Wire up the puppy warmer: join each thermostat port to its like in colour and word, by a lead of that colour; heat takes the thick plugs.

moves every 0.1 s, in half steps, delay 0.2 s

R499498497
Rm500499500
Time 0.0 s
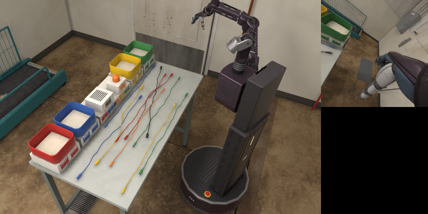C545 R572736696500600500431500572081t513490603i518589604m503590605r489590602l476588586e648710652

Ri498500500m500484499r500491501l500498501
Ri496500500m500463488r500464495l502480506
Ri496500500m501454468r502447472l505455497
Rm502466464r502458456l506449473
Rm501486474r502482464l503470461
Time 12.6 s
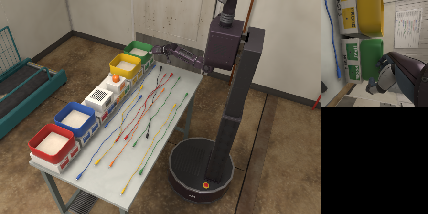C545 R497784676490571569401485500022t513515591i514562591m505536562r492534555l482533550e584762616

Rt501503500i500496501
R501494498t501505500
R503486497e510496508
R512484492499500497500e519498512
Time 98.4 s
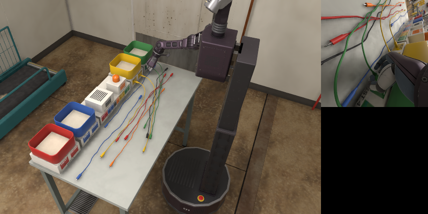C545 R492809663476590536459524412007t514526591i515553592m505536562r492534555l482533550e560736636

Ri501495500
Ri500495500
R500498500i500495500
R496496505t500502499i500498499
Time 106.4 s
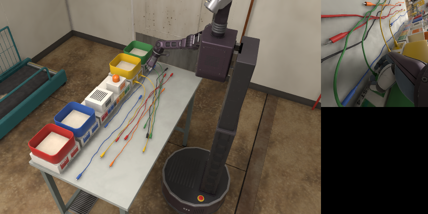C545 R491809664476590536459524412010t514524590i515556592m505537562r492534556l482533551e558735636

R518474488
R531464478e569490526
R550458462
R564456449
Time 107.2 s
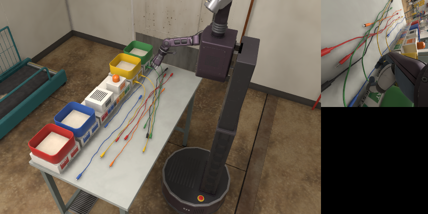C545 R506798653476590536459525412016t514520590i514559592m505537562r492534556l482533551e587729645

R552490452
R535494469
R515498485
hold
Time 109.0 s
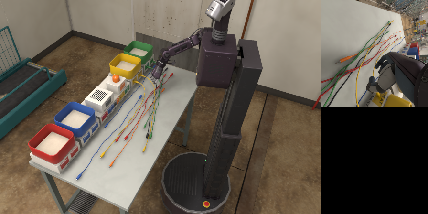C545 R495795605468590528483524404016t514520590i514559592m505537562r492534556l482533551e566722629

B493534581
B494534579
B494533577
B494531572
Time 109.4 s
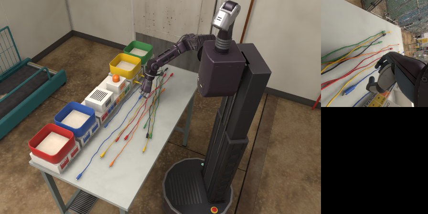C545 R480795568462590520506524403016t514520590i514559592m505537562r492534556l482533551e543722607

B495529567
B496526560
B496522551
B497518542
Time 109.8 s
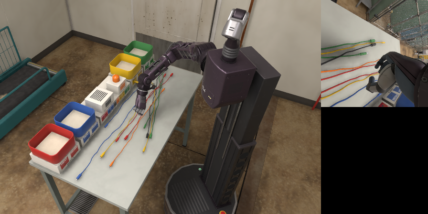C545 R475795532459590512526524407016t514520590i514559592m505537562r492534556l482533551e529722585

B498513531
B499509520
B500504509
hold
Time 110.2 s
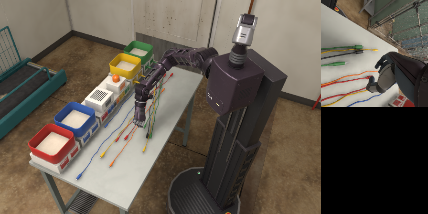C545 R475795513458590507536524410016t514520590i514559592m505537562r492534556l482533551e523722574

hold
hold
hold
hold
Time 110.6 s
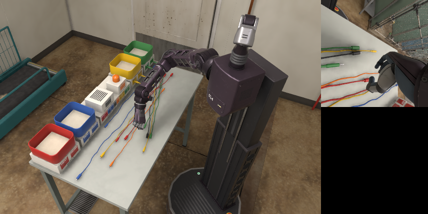C545 R475795512458590507537524410016t514520590i514559592m505537562r492534556l482533551e523722573

R503500497501506498500
R503502499500514496500
R505502498500526489500
R508504497500536485500
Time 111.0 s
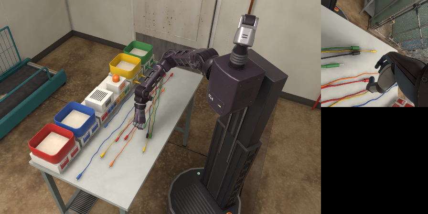C545 R475795512458591508535524409016t514520590i514559592m505537562r492534556l482533551e523722573

R510504498499546482500
R510504498499550482500
R510504498497552481500
R512506498495552481500
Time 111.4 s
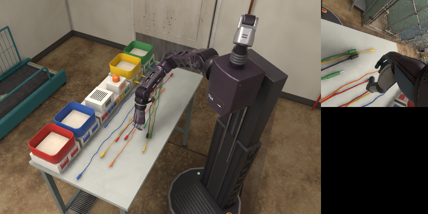C545 R477796512471594516513521403016t514520590i514559592m505537562r492534556l482533551e525725573

R512506498493552480500
R512504498491554481500
R512502498488554482500
R512502498487552484500
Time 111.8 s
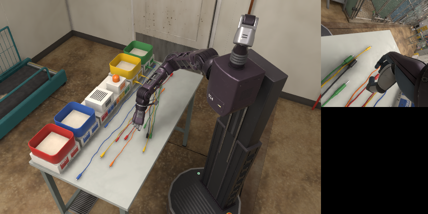C545 R480797512493598519476517404016t514520590i514559592m505537562r492534556l482533551e528728572

R513500499486552486500e537520500
R513500501486552486500
R513500501484552487500
R513500501481552488500
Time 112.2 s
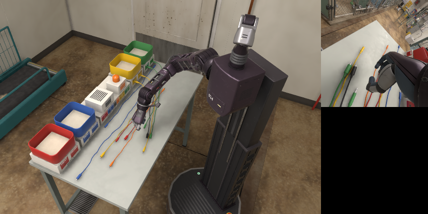C545 R482797512507599511449513415016t514520590i514559592m505537562r492534556l482533551e535732572

R513502499480552490500
R513502499480552490500
R513508499482550492500
R513514499481550494500
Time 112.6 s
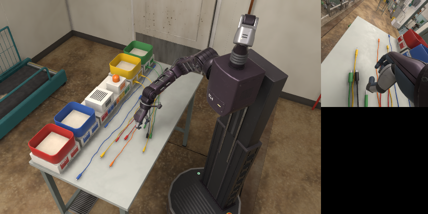C545 R485797512517598492421509440016t514520590i514559592m505537562r492534556l482533551e545736572

R515522500479552498500
R515528500478552500500
R515534500478552500500
R515536500478550502500
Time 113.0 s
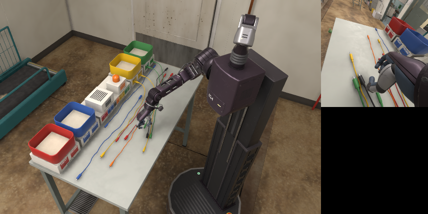C545 R487800512515596474406505466016t514520590i514559592m505537562r492534556l482533551e559743566

R513534499480548502500
R513530499483542504500
R510522498488532504500
R508514497492522503500
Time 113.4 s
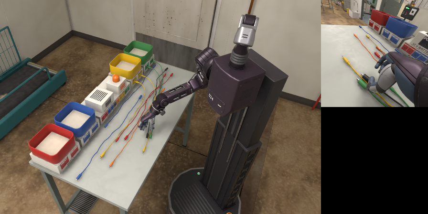C545 R490807511501590456400502501016t514520590i514559592m505537562r492534556l482533551e573750554

R503506499
R501504498
hold
hold
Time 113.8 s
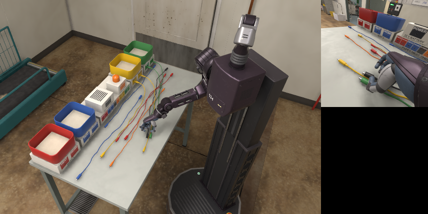C545 R491809511495588453401500511016t514520590i514559592m505537562r492534556l482533551e577752549

hold
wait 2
R496500498
hold
hold
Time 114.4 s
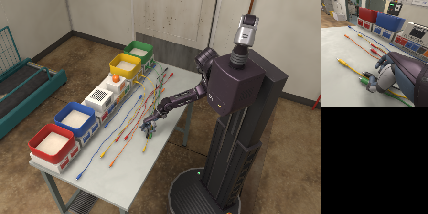C545 R491809511495588453401500511016t514520590i514559592m505537562r492534556l482533551e577752549

hold
R497504481t500502500i500498500
R495508465t500504499i501496499r500500499l500500499
R491512449t500503500i500497500r500500499e489518469
R489514443t500504499i500496499m500500499e483516473
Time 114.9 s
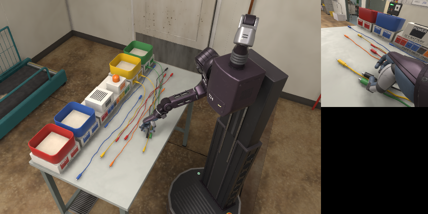C545 R490810508495588453401500511013t514522590i514558591m505537562r492534555l482533551e576753546

R491518449t500500501i500499500m500500501r500500501e481512479
R493520460500502500500t500502499i501495499m500500499r500501500e482510486
R496520479t500499501i500501501m500500501r500500501e484504498
R499520493t500499500e487500505
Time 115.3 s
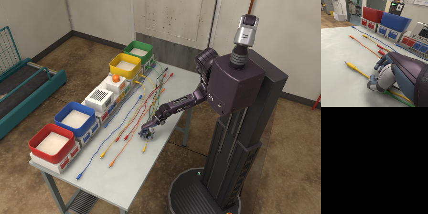C545 R488814499495588453401500511009t514524590i515554591m505536562r492534555l482533550e573756542

R500512506e493496512
R501506513e498494516
R505504524
R506502533500500500500
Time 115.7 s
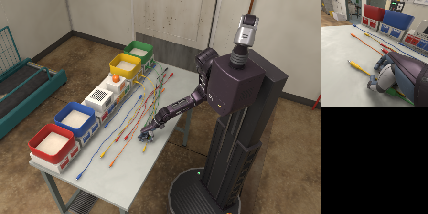C545 R488816499495588453401500511010t514524590i515556592m505537563r492534555l482533550e571755543

R506502537
R506502539
R506502537
R502500531
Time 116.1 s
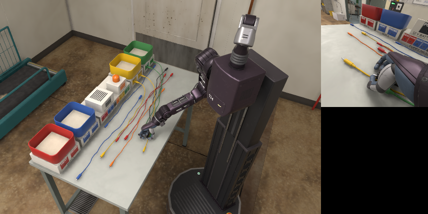C545 R488816505495588454401500511011t514523590i515556592m505537563r492534555l482533550e571753549

R497500518
R492502510
R490504502
R492506499
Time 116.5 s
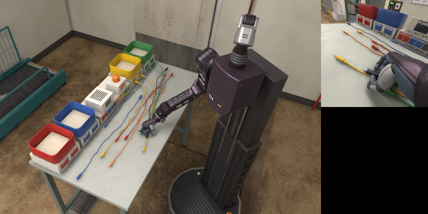C545 R489816511495588453401500511011t515523590i515556592m505537563r492534556l482533550e570751553

R494506498t499500501
hold
hold
hold
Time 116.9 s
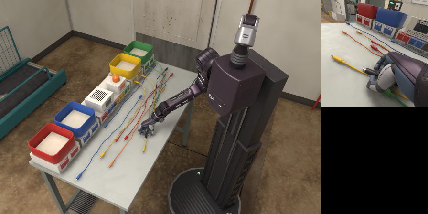C545 R488816511495588453401500511011t515523590i515556592m505537563r492534556l482533550e569751553

hold
R498504499t498499501i500495500
Rt499500501
Ri501494500
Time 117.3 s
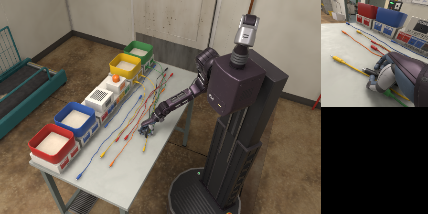C545 R487816511495588453401500511011t515523590i515556592m505537563r492534556l482533550e569751553

Rt499500500i501494499
Ri501494499
Ri501495500
Ri500495500
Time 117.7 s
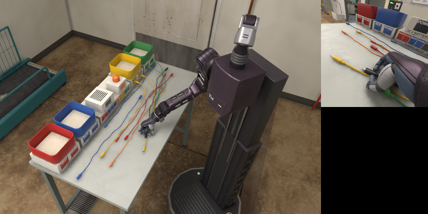C545 R487816511495588453401500511007t516523590i516548592m505537563r492534556l482533550e569751554

Rt499505499i500497498m500500499r500500499
Rt499510498i501493495m500500497r500500497l500500498
Rt500514495i503489492
Rm500500497r500500497l501500498
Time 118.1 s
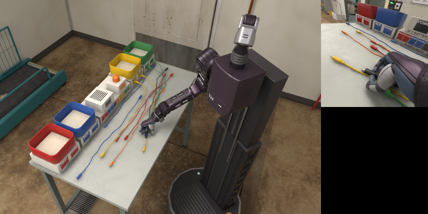C545 R487817511495588453401500511005t516524590i516545592m505537562r492534555l482533550e569751554

Rm500500497l501500498
Rt500512495r500500498
Rt500513494i503487492m500500497r500500498l500500498
R498498499t501517492i504484489r500500498l500500498
